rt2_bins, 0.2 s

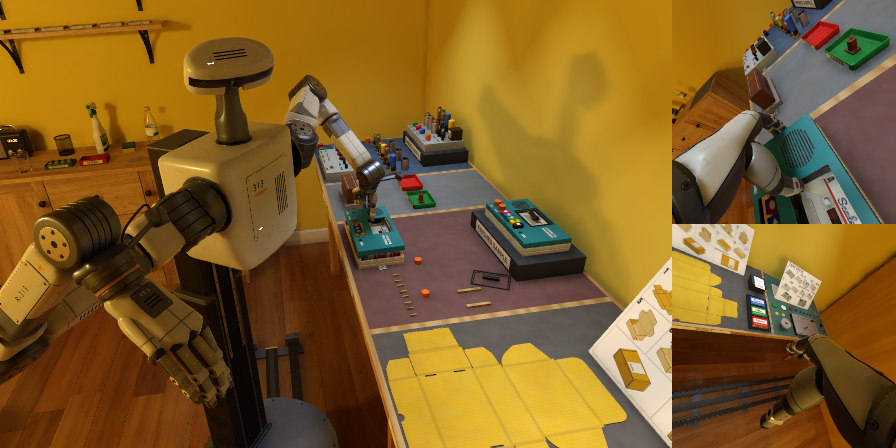R 326 -502 422, 0 0 -100, 100 0 0, 96, tips 15 -12 123, 21 106 124, 4 106 125, -13 107 122, -28 104 102. L 111 608 74, 0 1 -100, 57 -82 0, 78, tips 15 -1 124, 24 -94 126, 6 -94 125, -10 -42 56, -22 -41 51. Base. Camera 731 -831 891, -41 78 -48, 90 44 -5

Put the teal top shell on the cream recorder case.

0 128 128 128 128 128 128 0 128 128 128 128 128 128 128 128 128 128 128 128 128 128 128 128 128 127 128 128 128 87 128 128 128 128 128 128 128 128 128 128 128 128 128 128 128 128 128 128
